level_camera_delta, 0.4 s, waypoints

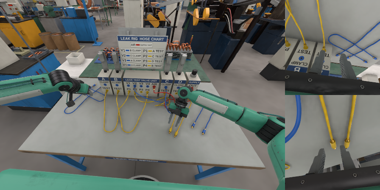R 192 590 336, -24 87 -44, 88 1 -47, 35. L -339 455 462, 4 87 50, -100 0 8, 35. Base. Camera 1462, 0 71 70, 100 0 0

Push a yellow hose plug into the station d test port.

R491537480500500500500 L500500500 B500500500
